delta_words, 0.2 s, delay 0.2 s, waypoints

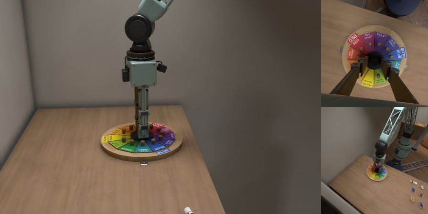R -63 520 1196, 0 100 0, 22 0 -98, 52. Base. Camera 577, 0 35 94, 100 0 0

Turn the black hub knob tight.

R tipaway 0 close 40 B500500500
